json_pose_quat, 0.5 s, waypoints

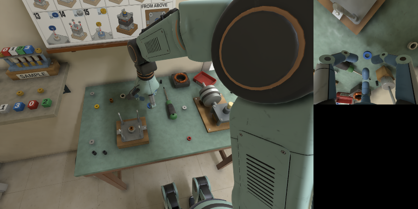R 439 156 66, -1 -1 -100, 98 21 -1, 32, tips 0 -28 133, 19 11 130, -19 11 130. Base. Camera 54 195 571, 57 -12 -81, -20 -98 0
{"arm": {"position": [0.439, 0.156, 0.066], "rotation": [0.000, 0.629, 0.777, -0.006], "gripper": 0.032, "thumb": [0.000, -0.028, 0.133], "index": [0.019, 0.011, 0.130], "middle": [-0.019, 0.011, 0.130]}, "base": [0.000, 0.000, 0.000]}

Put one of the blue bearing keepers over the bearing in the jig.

{"arm": {"position": [0.454, 0.145, 0.028], "rotation": [-0.002, 0.645, 0.764, -0.005], "gripper": 0.041, "thumb": [0.000, -0.029, 0.132], "index": [0.024, 0.014, 0.132], "middle": [-0.024, 0.014, 0.132]}}
